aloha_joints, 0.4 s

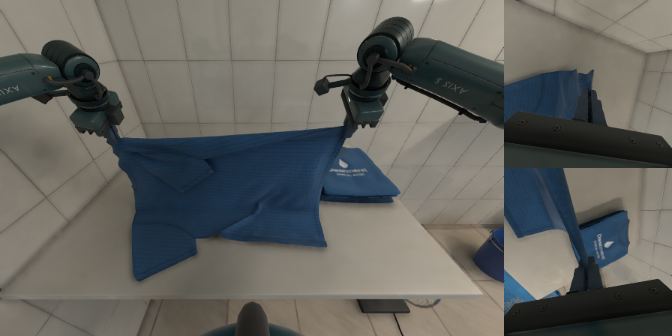R joints 103 43 -80 93 -104 100 -40, 554 -248 1101, 40 -16 -90, 91 -3 41, 4. L joints 115 53 -104 83 -99 88 -62, 573 388 1071, 34 25 -91, 94 -5 34, 3. Torso joints 358. Base. Head 0 36. Camera 117 0 1302, 81 0 -59, 0 -100 0
[2.005, 0.926, -1.812, 1.457, -1.724, 1.527, -1.074, 0.03, 1.805, 0.756, -1.403, 1.625, -1.811, 1.743, -0.702, 0.03, 0.358, 0.000, 0.000, 0.000, 0.001, 0.629]

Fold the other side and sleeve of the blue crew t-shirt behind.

[1.997, 0.922, -1.812, 1.443, -1.730, 1.513, -1.080, 0.01, 1.801, 0.744, -1.406, 1.607, -1.820, 1.734, -0.707, 0.02, 0.358, 0.000, 0.000, 0.000, 0.003, 0.629]
